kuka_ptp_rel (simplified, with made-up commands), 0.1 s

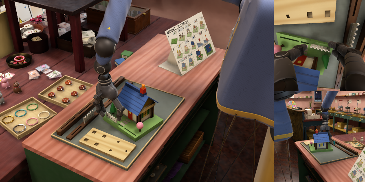R joints 109 -3 -137 102 -40 15 -152, 646 105 74, -8 -2 -100, 95 -29 -8, 75, tips 0 -51 177, 15 37 177, -15 54 178. Torso joints 832. Camera 95 1303 1107, 27 -78 -57, -94 -33 0

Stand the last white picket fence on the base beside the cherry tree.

PTP_REL {A1 -0.50, A2 0.76, A3 1.73, A4 -0.55, A5 -1.66, A6 0.17, A7 4.04}
GRIP(83.8)
SET_middle({middle_x 0.0, middle_y -2.0, middle_z 0.1})
